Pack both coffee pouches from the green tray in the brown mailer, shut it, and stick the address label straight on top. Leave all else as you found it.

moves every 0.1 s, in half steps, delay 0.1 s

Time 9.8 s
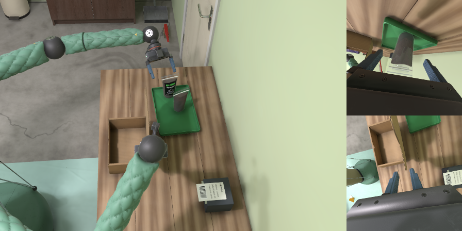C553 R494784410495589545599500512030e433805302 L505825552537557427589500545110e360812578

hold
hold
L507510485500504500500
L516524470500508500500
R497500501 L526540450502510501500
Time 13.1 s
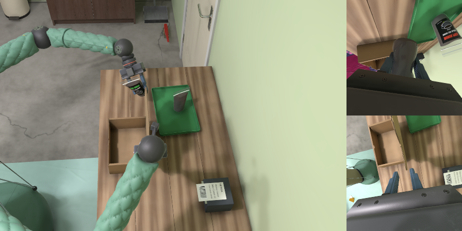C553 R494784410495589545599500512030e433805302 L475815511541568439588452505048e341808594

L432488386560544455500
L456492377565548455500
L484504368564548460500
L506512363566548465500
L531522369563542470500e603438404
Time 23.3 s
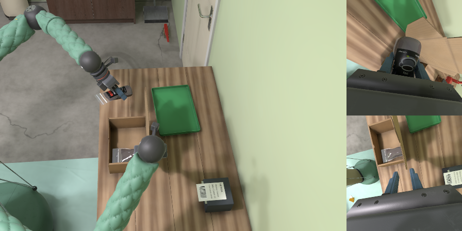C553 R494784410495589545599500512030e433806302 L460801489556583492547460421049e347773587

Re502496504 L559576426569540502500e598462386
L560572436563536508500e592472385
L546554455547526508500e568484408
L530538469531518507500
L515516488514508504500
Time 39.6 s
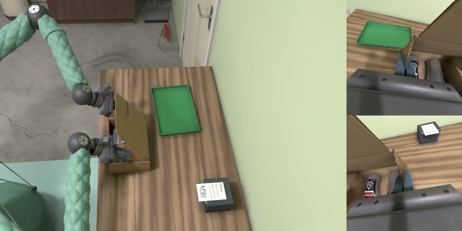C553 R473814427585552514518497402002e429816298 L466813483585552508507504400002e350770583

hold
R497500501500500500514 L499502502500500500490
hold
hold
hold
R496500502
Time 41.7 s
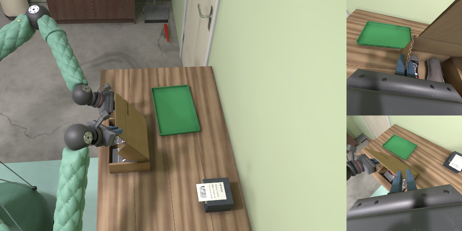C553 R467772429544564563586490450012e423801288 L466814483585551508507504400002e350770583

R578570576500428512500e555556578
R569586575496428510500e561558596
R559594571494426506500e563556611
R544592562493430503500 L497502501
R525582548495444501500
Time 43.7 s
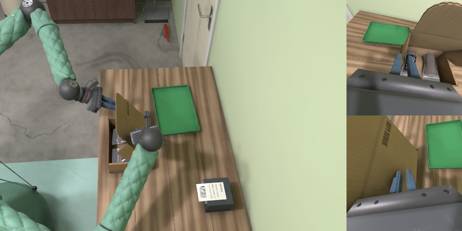C553 R481807452473570566593500538012e439822317 L452805482585552506505503400016e343764587

L439464505489544503500e409510564
L454476514488556504500e398514567
L473484514487560506500e411512553
L485496512489558507500e432510538
L492496514486554508500e456524527
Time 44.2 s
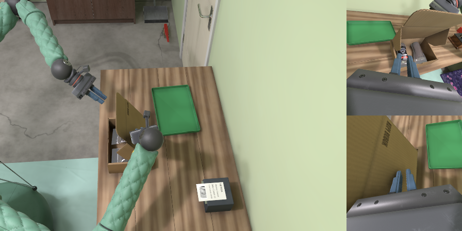C553 R481807452473571566593500538012e439822317 L441798484578554467464494407016e322764600

L494496513482546510500e477560526
L496496514480542514500e498596522
L495498511481540516512e515606514
L495496511473540528500
L497492512464538544500
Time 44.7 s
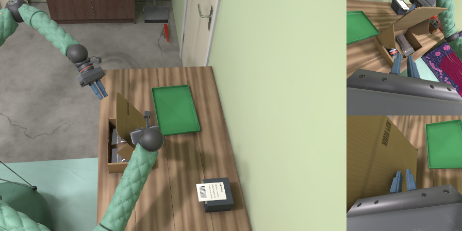C553 R481807452473570566593500538012e439822316 L440797487551554433434475429016e316779606

L500490512460530558500
L503488507463520569500
L507486504466508578500
L512484503471498586500e554500470
Re505498508 L515482502475490583500e544490478
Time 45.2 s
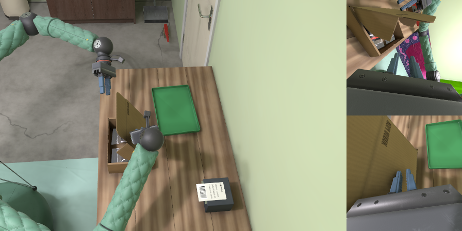C553 R481807452473570566593500538012e439822316 L441794490508544410455421458028e329796602

L518478502477484584500e534486479
L520478503478478582500e523494486
L522480502478474582500e519494488
L526474500475472579500e511496493
L527474498473470579500e508494495
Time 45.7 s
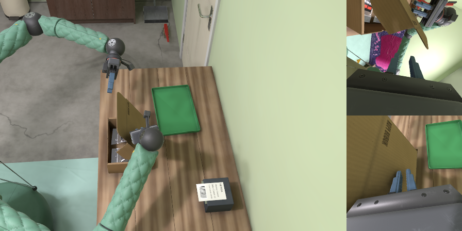C553 R481807452473570566593500538012e439821316 L447789490498525403530408476028e335792598

L527474498472472577500e504500498
L528474501469474577500e504500498
L523480500473480563500e504502498
L516486500479488546500e508502495
L507492500487494525500
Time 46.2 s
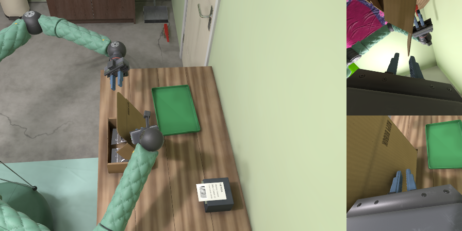C553 R481807452473570566593500538012e439821316 L455782490511503401582443507028e335791598

L502496501494498510500
hold
hold
hold
L501496487500500504500
L508492472499500509500
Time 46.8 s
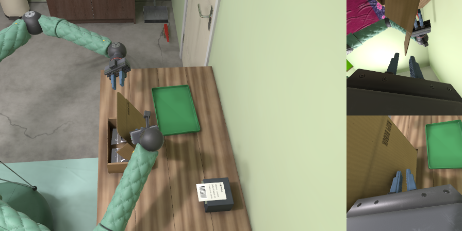C553 R481807452473570566593500538012e439821316 L456782490512500401586450511028e335791598

L509494459500500507500
L506498456500500504500
L502500459
L501500468500500500493
L500500481
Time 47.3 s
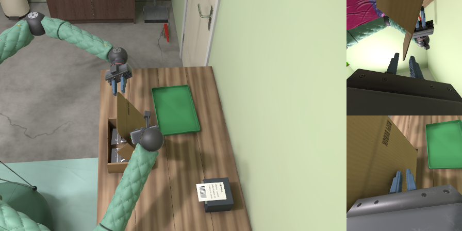C553 R481807452473570566593500538012e439821316 L458780479512500401588454511028e340789594

hold
hold
L497500501500500500493
hold
L496500500500500500495
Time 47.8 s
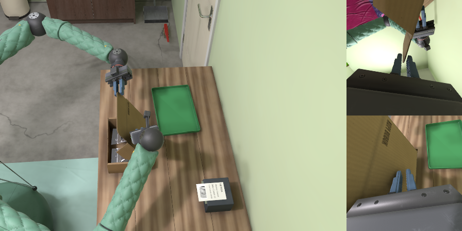C553 R481807452473570566593500538012e439821316 L458780477512500401588454511014e341789594

hold
L496500502500500500497
hold
L495502501499500497497
R495502501 L488506500501500487500
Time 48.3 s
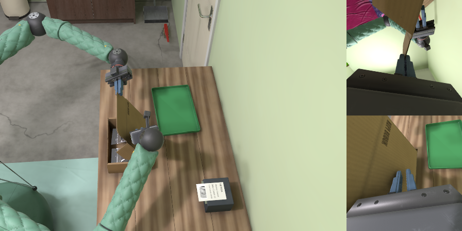C553 R481807452473570566593500538012e439821316 L458780477512500401588454510002e341789594

R491504499 L479512499502500473500
R488504500 L471520498506500456504
R487504499500502500500 L464528497507500443500
R486504501 L463532499505500438500
R486504501500504500500 L466536498506500436500
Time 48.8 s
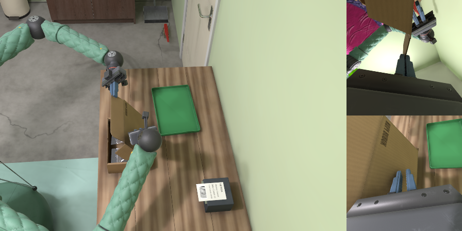C553 R479808452474570566593500537012e439822315 L452785477512501401567427508002e339796596

R486504501 L471538498507500434500e491562504
R487506499500502500500 L473540498507500434500
R487506499500502500500 L478542498507498434500
R487506502 L480542497508498437500
R487504502500502500500 L487542499509498435500
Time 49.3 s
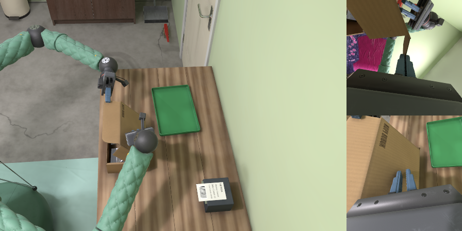C553 R477809452476571567594500534012e437822313 L445794476511500401517402502002e334812598

R487504502500504500500 L489542498507498434500
R487506502 L491544499507498434500
R486508501500502500500 L492544498506498436500
R486508501500504500500 L496544500508498437500
R486508501 L498544499508498437500e501564479
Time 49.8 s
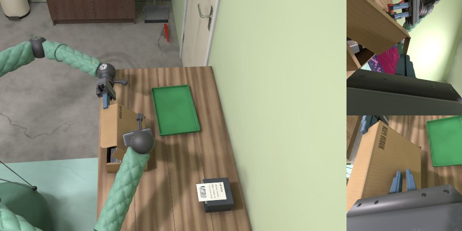C553 R475811451478571567595499532012e436822311 L443804476511500401462408496002e332830596

R486508501501504503500 L503544499507498434500e502562478
R486508501 L504540500506498436500
R485510502500504500500 L506540501506498436500
R485510502500504500500 L509538501507498439500
R486512501500504500500 L509536501507498443500
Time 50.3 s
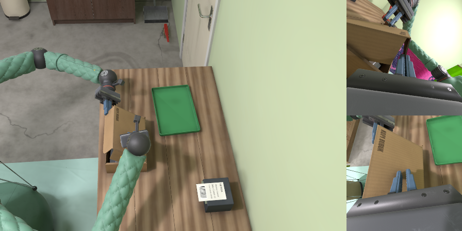C553 R472813451480571568596500529012e435822308 L444814476511500401418443491002e331845591

R488512500500504500500 L507530500505498449500
R488510500500504500500 L504526500504498458500
R487510502500504500500 L503524499505498465500
R487512502500504500500 L502524501504498470500
R486514501500504500500 L498526499503498472500
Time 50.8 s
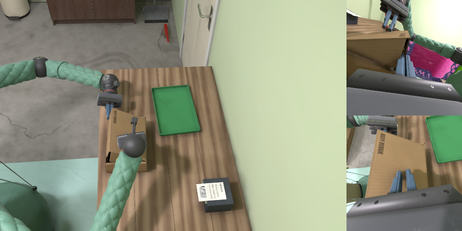C553 R470815451483571569597499525012e433823306 L445821476511500401403478489002e331857586

R487514502 L494522499502498485500
R489512503500502500500 L489518498501498498500
R492508502499502502500
L496504500
L498504499500500500500
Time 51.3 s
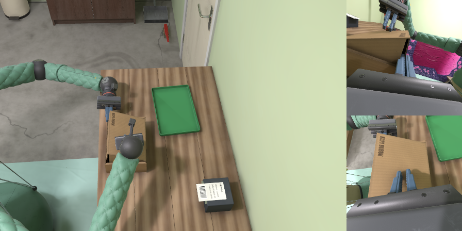C553 R468817451484571569597500523012e432823304 L444826476512500401402485488002e329861584

hold
hold
hold
hold
hold
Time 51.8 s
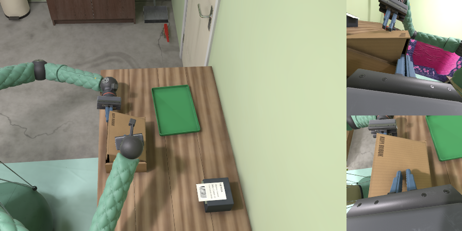C553 R468817451484571569597500523012e432823304 L444826476512500401402484489002e329861584

hold
L498502499500498500510
L494500499
L491500499
L491502499500500500500
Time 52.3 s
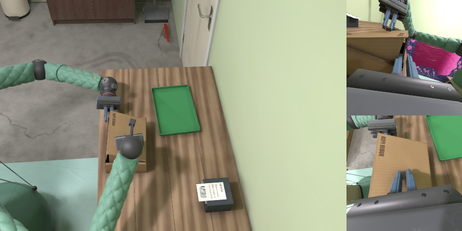C553 R468817451484571569597500523013e432823304 L443826476512500401402485488012e329861585

L493502503
L494502517
L493502535
L493500557502500501500e481488519
R496504502501502498500 L497492562505500499500e488472523
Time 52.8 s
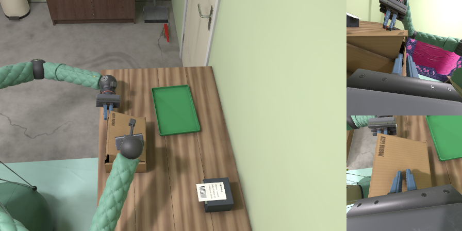C553 R468817451484571569597501523013e432823304 L442826480512500401402485488012e327861586

R490514501501504498500 L516474550521500496500e516436524
R487528499500508500500 L541456532539500493500e552400518
R485540498500510500500 L571436506558500493500e601386489
R487544499500510500500 L592434484571500494500e635390451
R489538498500510500500 L597444456575506497500e647378428
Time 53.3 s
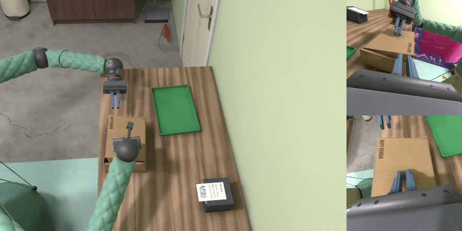C553 R466823450488570570599500517012e430824301 L453816489512530406401493485012e334843590

R491530499498508499500 L588462441569510498500e640356421
R493516500 L565478444554512500500e607378429
L538490460536510499500
R495488504500500500500 L517500480517504499500
R495470504
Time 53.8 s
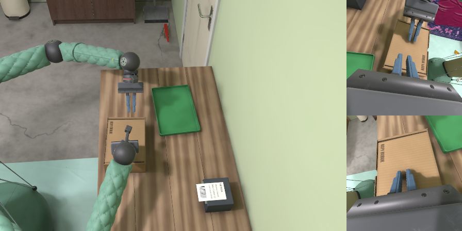C553 R465827450491571570599500513013e428825299 L471809477506570429400500492012e362815574

R497448501505502503500
R498436499510504506500
R500428496524510519500
R502424497538514530500e483504478
R505418491551518543500 L497500501
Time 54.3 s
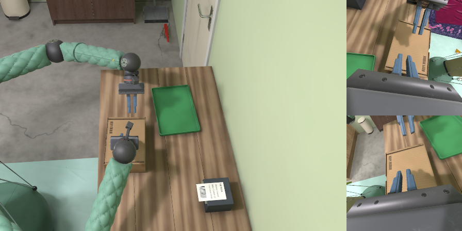C553 R465813450489561578599508508012e428823298 L471809476506571429400500491012e364813573

R508412491560518555500
R519412488561518561500
R535410489558522566512
R560412490552532569500
R582422492544540569500
